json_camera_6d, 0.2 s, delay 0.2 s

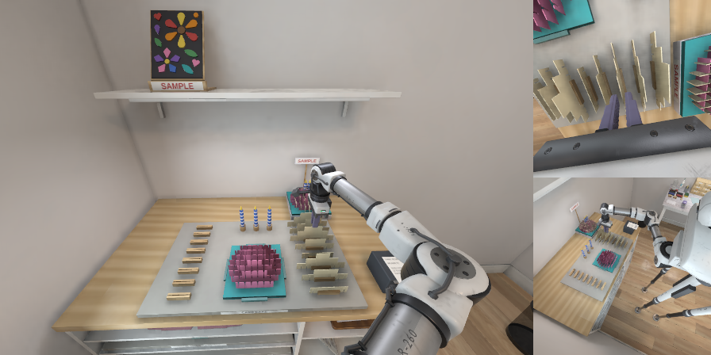R 190 179 706, 0 87 49, -3 -49 87, 12. Base. Camera 621, 0 -87 -49
{"arm": {"position": [0.190, 0.179, 0.706], "rotation": [-0.999, 0.017, -0.029, -0.033, -0.491, 0.870], "gripper": 0.012}, "base": [0.000, 0.000, 0.000]}

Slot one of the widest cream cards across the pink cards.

{"arm": {"position": [0.190, 0.193, 0.712], "rotation": [-0.999, 0.017, -0.028, -0.033, -0.492, 0.870], "gripper": 0.012}, "base": [0.000, 0.000, 0.000]}
